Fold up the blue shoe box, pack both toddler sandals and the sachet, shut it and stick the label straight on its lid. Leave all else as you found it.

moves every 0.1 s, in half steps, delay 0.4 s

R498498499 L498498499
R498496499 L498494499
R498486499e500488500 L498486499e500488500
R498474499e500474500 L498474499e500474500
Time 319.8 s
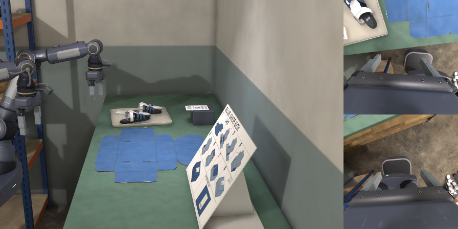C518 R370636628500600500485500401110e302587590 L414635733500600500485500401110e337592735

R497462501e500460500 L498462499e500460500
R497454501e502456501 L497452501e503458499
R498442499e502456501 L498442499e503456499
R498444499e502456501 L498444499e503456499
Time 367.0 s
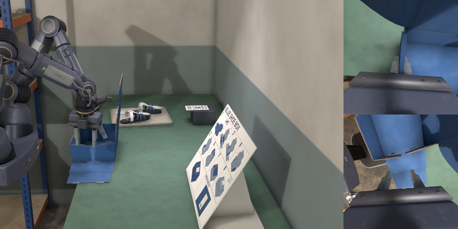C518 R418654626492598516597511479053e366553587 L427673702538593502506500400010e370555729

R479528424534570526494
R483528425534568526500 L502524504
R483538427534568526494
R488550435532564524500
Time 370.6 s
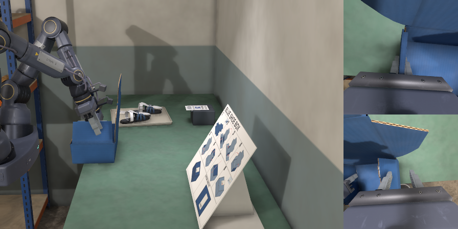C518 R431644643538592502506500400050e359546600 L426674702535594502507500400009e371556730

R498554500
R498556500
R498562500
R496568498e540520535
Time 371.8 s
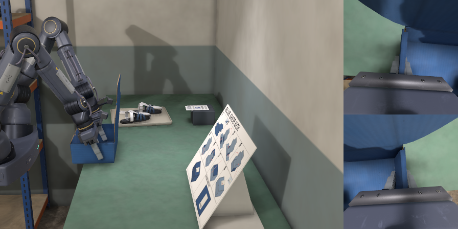C518 R431672647538593503506501400027e376553617 L426674702535594502506500400009e372556730

R499502492
R499498490
R499498490
R499496490
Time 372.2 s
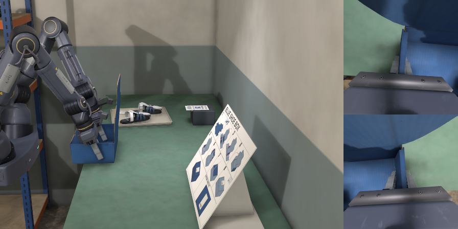C518 R431672647538592504506502400025e376553616 L426674702535594502506500400009e371556730

hold
hold
hold
R498496502 L502502502500500496500
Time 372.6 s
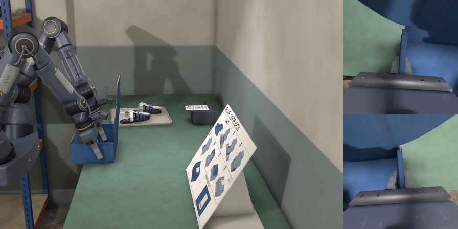C518 R431671645537593504506502400014e375552614 L426674702535594502506500400009e371556730

R502492502500500500500 L502494502500500498500
R520488505 L520488505500500500500
R544486507 L546484507
R575492511 L575490511
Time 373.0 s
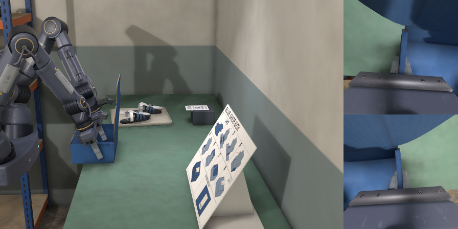C518 R431671644537593502506500400009e375552615 L426674702535594502506500400009e371556730

R595498514 L595496514
R587500514 L589500514
R561498510 L563498510
R530496504 L530496504
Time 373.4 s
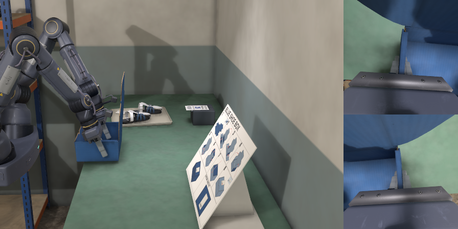C518 R440669646537593502506500400009e379555613 L435672703534594502506500400009e374558733

L512496501
L500500500
hold
hold
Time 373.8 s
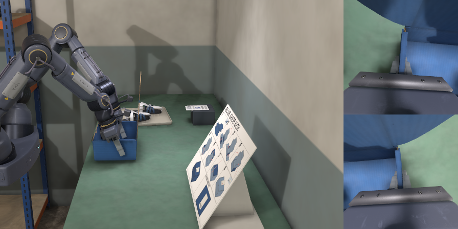C518 R454669648537593502506500400009e386561612 L449672705534594502506500400009e380564736

R498500500
hold
R498502500
hold
hold
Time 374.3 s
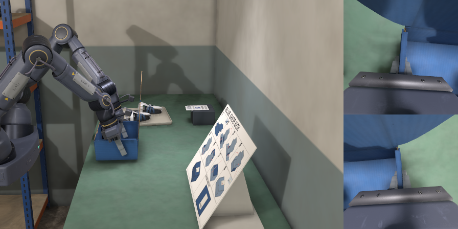C518 R454669648538593502506500400009e386561613 L449672705534594502506500400009e380564736

hold
R498506500500502500504 L500506500500500498504
R498514500 L500512500
R498518500 L498512500e510510501
R498514498 L498506500
R498518498 L500506498
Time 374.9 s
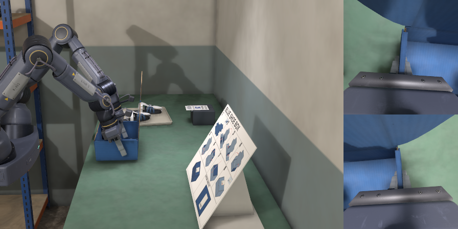C518 R454670648538593502506500400009e387561613 L449673705534594502506500400009e381564735

R498522498 L500508498
R498526498 L500510498
R498530498 L500512498
R496532498 L500514498
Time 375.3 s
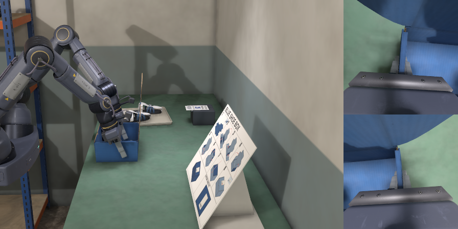C518 R454671648538593502506500400010e388562614 L449674706534594502506500400009e382566736

R496530498 L500516498
R496530498500500502504 L500518498
R498530498 L500520498
hold
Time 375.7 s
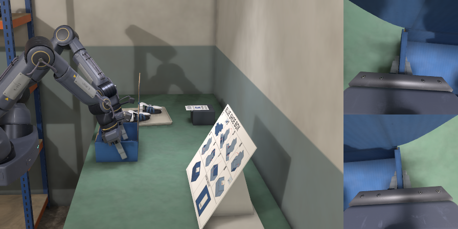C518 R454673648538592503506500400010e389562615 L449674706534594502506500400010e382566736

hold
hold
hold
R500526498498500496505
R500524498498500494500
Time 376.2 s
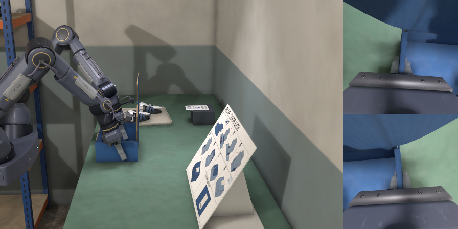C518 R454674648537593502506500400010e389563614 L449674706534594502506500400010e382566736

R500524498501500492500
hold
R500526498501500492500 L500520498
hold
hold
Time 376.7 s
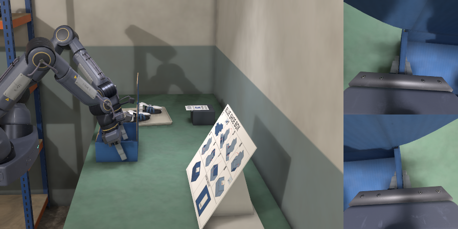C518 R454674648537593502506500400010e389563615 L449674706534594502506500400010e382566736

R500526498501498492515 L500520498500500496515
hold
hold
L500520500
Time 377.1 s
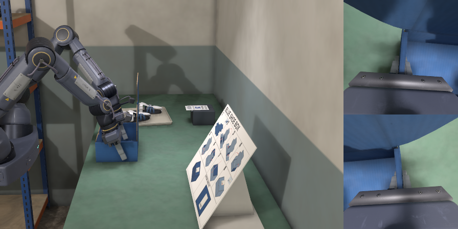C518 R454674648538593502506500400010e389563615 L449675706534594502506500400010e382566736

hold
hold
R500522496 L500518500
R500512496 L500506500
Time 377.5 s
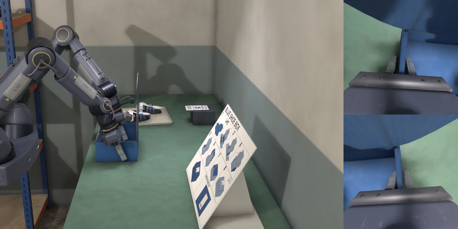C518 R454674649537593503506501400025e389563614 L449675705533594501506500400025e382566736

R500496496 L500488502
R492452495 L496448502502500496500
R482402497 L492402499500500500500
R472368494498496494500 L480388499499498522500
R469378488496488498536 L472410502499498544540
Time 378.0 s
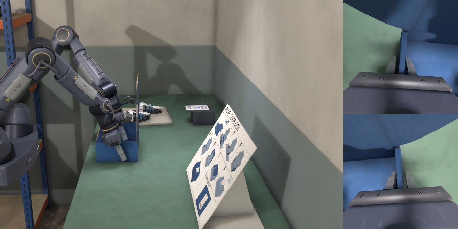C518 R454674649537593503507501400025e389563614 L449674705533594501506499400025e381566737

R480408467492464505500 L468436524497498548540
R488436445487440513500 L466454554495498540540
R493456429483424517500 L466472586496496524540
R493466425481416517500 L469490608499494510500
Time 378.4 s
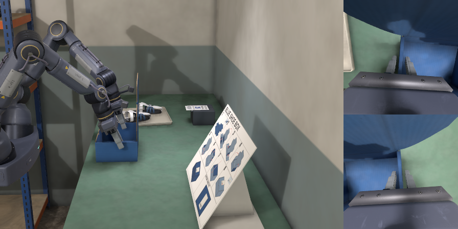C518 R450654647540592503508499400025e374553606 L447657706524597502507500400025e375561740

R493472423481416517500 L474502619500492502500
R493470421481416517500 L480506621500492502500e467502546
R493470421481416517500 L496506622500492500500e481512543
R493470419481414517500 L512506623502492500500
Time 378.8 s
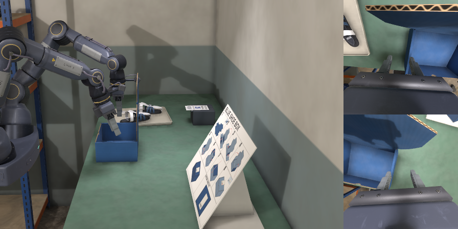C518 R448641636529595509550492414061e369553592 L440648718501600500509500400063e370561747

R495472420481416517500 L522508618502492500500
R495470420481416517500 L526508620500492500500
R496480444485442513500 L526508622500492500500
R498490474494474506500 L524508622500492500500
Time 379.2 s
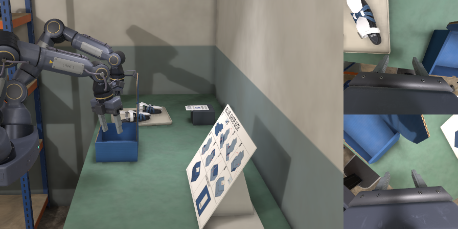C518 R446635620513599508591492458061e370556585 L438649743501600499515499401067e366562755

L524508618502492500500
R498500500 L526508622502492500500
L526506618502494500500
L524506616500494498500
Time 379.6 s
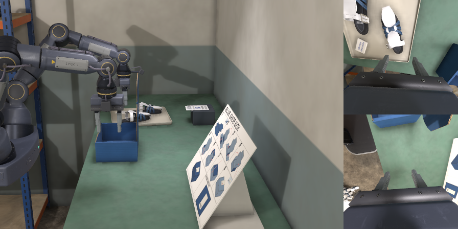C518 R446630606500600500600500505061e372558583 L444650768500600499520499402067e370570761

L515504577500494498500
L506502534
hold
hold
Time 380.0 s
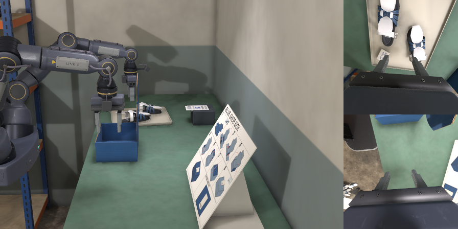C518 R446630606500600500600500506061e372558583 L449652793499600500525500403067e378583767

hold
hold
hold
L498498496
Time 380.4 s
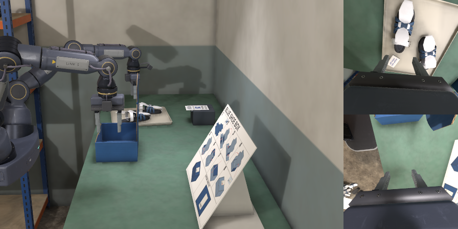C518 R446630606500600500600500506061e372558583 L451653801500600499527499404067e380587768

hold
L498498498
hold
hold
L503538508500510500500
